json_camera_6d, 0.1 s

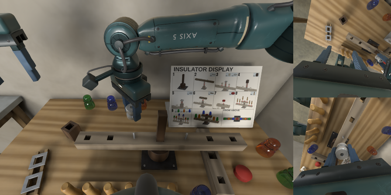R -42 44 379, 1 76 65, -64 -50 59, 35. L -301 -47 293, 0 77 64, 97 -17 19, 66. Base. Head 0 40. Camera 532, 0 -76 -64
{"right": {"position": [-0.042, 0.044, 0.379], "rotation": [-0.772, 0.417, -0.480, -0.636, -0.497, 0.590], "gripper": 0.035}, "left": {"position": [-0.301, -0.047, 0.293], "rotation": [-0.254, -0.621, 0.741, 0.967, -0.166, 0.192], "gripper": 0.066}, "base": [0.000, 0.000, 0.000], "head": [0.000, 0.700]}

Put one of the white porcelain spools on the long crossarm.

{"right": {"position": [-0.047, 0.088, 0.418], "rotation": [-0.719, 0.450, -0.529, -0.695, -0.468, 0.546], "gripper": 0.031}, "left": {"position": [-0.301, -0.047, 0.293], "rotation": [-0.254, -0.621, 0.742, 0.967, -0.166, 0.192], "gripper": 0.066}, "base": [0.000, 0.000, 0.000], "head": [0.003, 0.702]}
